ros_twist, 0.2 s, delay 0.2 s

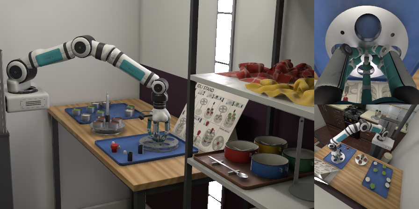R 597 -451 42, 0 0 -100, 77 63 0, 21, tips 0 -19 147, 18 -6 147, 11 15 147, -11 15 147, -18 -5 147. Base. Camera -348 -2233 707, 45 86 -24, 89 -46 2

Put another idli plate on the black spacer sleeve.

twist: {linear: {x: -0.001, y: 0.015, z: 0.229}, angular: {x: 0.00, y: 0.00, z: 0.00}}
gripper: {position: 0.005}
thumb: {thumb_x: 0.000, thumb_y: 0.000, thumb_z: 0.000}
index: {index_x: 0.000, index_y: 0.000, index_z: 0.000}
middle: {middle_x: 0.000, middle_y: 0.000, middle_z: 0.000}
ring: {ring_x: 0.000, ring_y: 0.000, ring_z: 0.000}
little: {little_x: 0.000, little_y: 0.000, little_z: 0.000}
cmd_vel: {linear: {x: 0.000, y: 0.000}, angular: {z: 0.00}}
